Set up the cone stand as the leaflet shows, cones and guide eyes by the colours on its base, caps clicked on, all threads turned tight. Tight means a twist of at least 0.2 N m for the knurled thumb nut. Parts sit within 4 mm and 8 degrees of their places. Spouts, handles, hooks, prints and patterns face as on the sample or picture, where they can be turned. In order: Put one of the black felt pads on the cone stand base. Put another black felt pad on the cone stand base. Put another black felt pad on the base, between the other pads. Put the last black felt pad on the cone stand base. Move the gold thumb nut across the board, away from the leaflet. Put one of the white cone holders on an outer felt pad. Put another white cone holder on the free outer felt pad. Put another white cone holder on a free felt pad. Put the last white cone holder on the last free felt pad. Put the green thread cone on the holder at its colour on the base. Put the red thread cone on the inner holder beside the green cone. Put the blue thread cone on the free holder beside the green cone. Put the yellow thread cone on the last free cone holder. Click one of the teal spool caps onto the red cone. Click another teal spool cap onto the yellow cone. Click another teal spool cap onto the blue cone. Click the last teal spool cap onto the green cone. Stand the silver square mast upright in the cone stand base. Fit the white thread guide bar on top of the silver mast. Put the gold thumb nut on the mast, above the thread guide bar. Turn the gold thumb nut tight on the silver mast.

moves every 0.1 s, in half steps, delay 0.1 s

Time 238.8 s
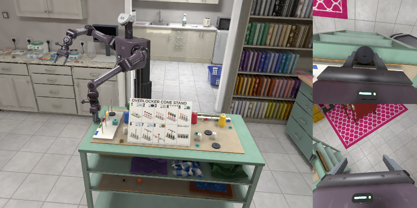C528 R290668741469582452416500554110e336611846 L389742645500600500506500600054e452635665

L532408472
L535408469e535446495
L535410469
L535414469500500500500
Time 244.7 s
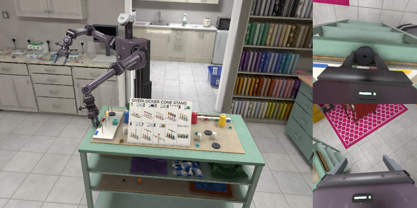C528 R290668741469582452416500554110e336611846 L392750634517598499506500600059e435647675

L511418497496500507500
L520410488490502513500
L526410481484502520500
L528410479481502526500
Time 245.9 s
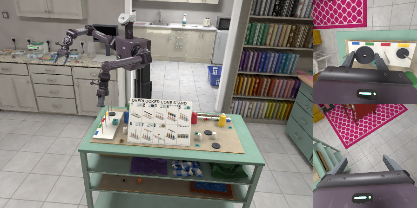C528 R291668741468582452416500554110e336611845 L408704623486597482518520596059e484621662

L538496492526508478500
L530522495518506484500
L517544500508502491500
L510540501504500496500
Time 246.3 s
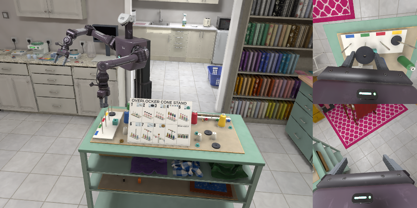C528 R290668741469582452416500554110e336611846 L414706621499600499524501597059e475622662

L504520501
hold
L500500503
hold
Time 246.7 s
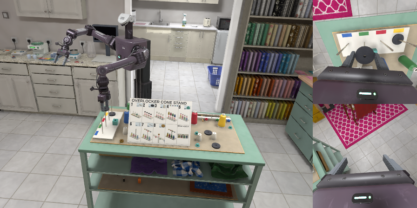C528 R291668741468582452416500554110e336611846 L415711621500600500524500597059e474623661

hold
hold
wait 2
L500498503
hold
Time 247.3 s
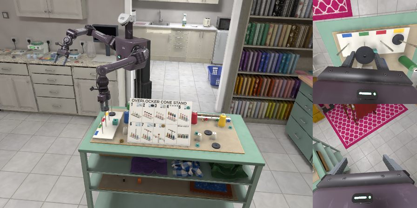C528 R291668741468582452416500554110e336611846 L414711621500600500524500597059e474623661

hold
hold
hold
hold
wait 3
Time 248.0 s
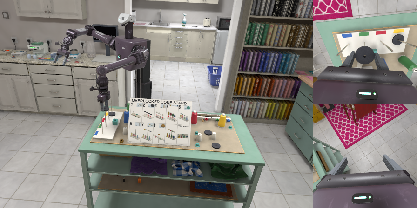C528 R291668741468582452416500554110e336611846 L414711621500600500524500597059e474623662

L501504501
L500508500
L500508500
L501508501
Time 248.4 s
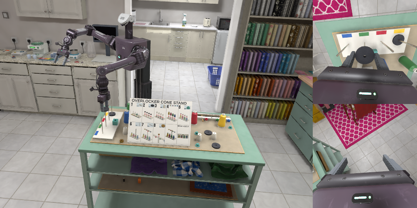C528 R291668741468582452416500554110e336611846 L414712621500600500524500597059e473624661

L503510503
L503510503
L501512501
L501514501
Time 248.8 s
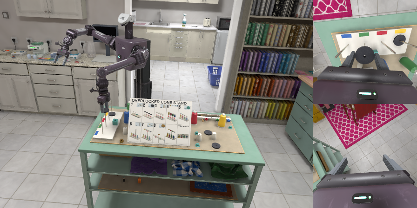C528 R291668741468582452416500554110e336611846 L414715621500600500524500597059e473625661

hold
hold
hold
hold
hold
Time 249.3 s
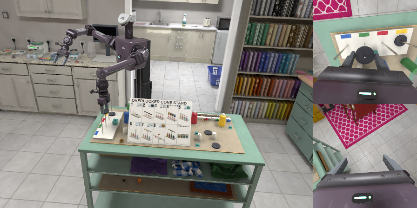C528 R291668741468582452416500554110e336611846 L414716621500600500524500597059e473625661

L501504501500500503496
L501508501500500506509
L503514503503500511500
L502522504506500520500
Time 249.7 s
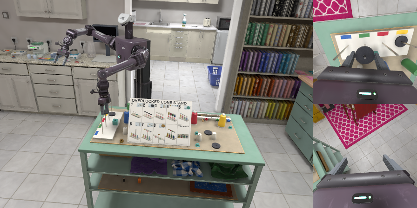C528 R290668741469582452416500554110e336611846 L414718620495600501524500597059e476627661

L502530504508500527500
L501532501508500532500
L501534501507500534500
L499534501508500532500
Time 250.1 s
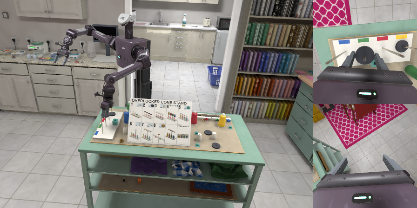C528 R291668741468582452416500554110e336611846 L414726621473596507524500597059e488633661

L500540503506500528500
L501548501505500521500
L501556501500500506500e482516496
L499558501498500493500e459516497
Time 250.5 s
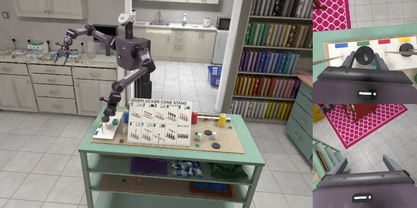C528 R291668741468582452416500554110e336611845 L414738621461592510524500597059e491638662

L499550501497500492500e463520498
L502542504
L502528504
L503518503500500500512
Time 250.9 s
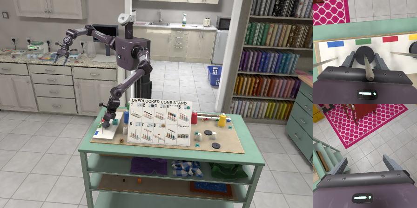C528 R291668741468582452416500554110e336611845 L414747621464593509524500597060e486642661

L501508501
hold
hold
hold
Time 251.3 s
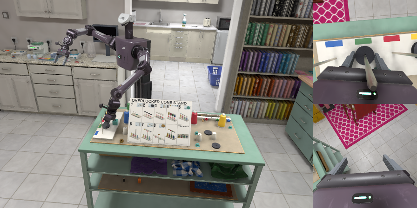C528 R291668741468582452416500555110e336611845 L414748621464593509524500597071e485642661

hold
hold
hold
hold
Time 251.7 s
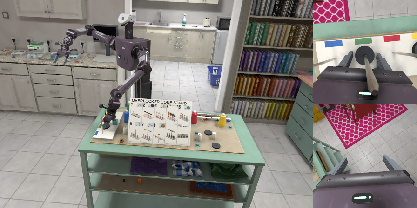C528 R291668741468582452416500555110e336611846 L414748621464593509524500597072e485642661

hold
hold
L500496503
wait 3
L501484501
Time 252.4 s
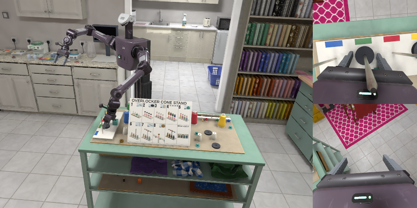C528 R291668741468582452416500554110e336611845 L413748621464593509524500597072e485642661

L501464501
L500436503
L500414503500498500500
L496402504499496501500
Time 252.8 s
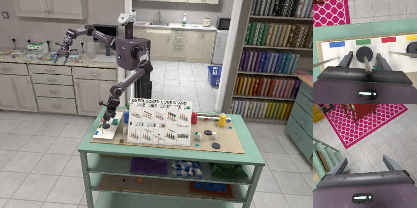C528 R291668741468582452416500554110e336611846 L413737621464593509524500597072e490637661

L490400507500490503500
L476402516500480506500
L464406521500472508500
L460408522499468510500
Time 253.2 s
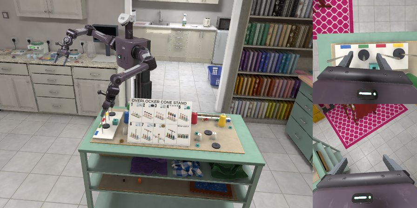C528 R291668741468582452416500554110e336611845 L408713623459591503509501600072e498632663

L458408521497468511500
L460406522500468511500e510480504
L460406522500468511500e499478501
L460406522499468510500e490480499
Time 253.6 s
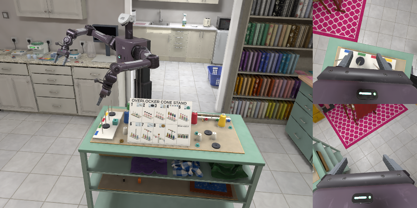C528 R291668741468582452416500554110e336611845 L400695627452588492487502599072e501628665

L460408522499468510500e483478498
L461410521499468510500e476476496
L464416518499470510500e473474496
L475438515500478508500
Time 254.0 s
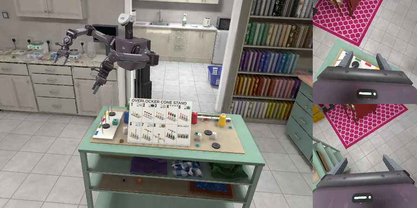C528 R291668741468582452416500555110e336611845 L391675631449584479463501593072e497623664

L485460510500486506500
L493480504
hold
hold
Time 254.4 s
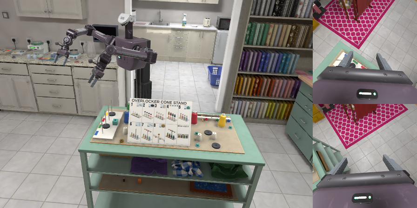C528 R291668741468582452416500554110e336611845 L388668633449582474455500589072e495621664

hold
hold
hold
L503500503
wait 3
B498503504
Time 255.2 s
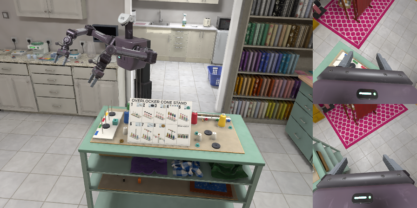C528 R291668741468582452416500554110e336611845 L388668633449582474455500589072e496621664

B493510515
B486520530
B479531545
B473539557
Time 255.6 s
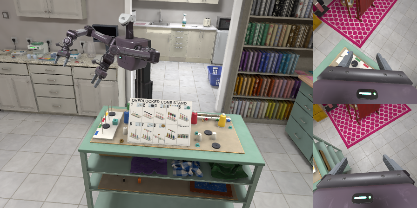C528 R299669730472582450413501549110e342611833 L403668628451582471450501586072e516621666

B469544565
B467545568
B468544567
B470541563
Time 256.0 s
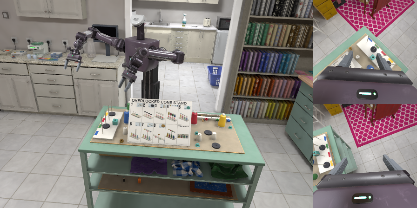C528 R346667691483582445404499528110e359611805 L470668615458582461431499573072e564621677

B474536555
B480529543
L496500502 B487519529
B494509513
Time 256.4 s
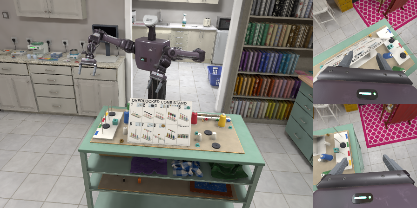C528 R377667674491582443401499515110e373611788 L510668616463582455422499563072e593621690

B498506509
B499514518
B496527534
B493540548
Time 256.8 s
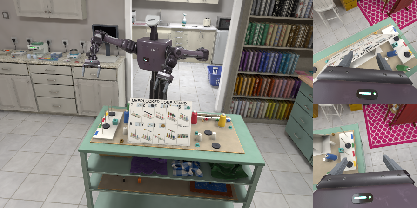C528 R381669669495582443401501511110e380611779 L517668616467582454420501559072e605621694

B491549559
B490554566
B490555568
L486494506499500499500 B490553566
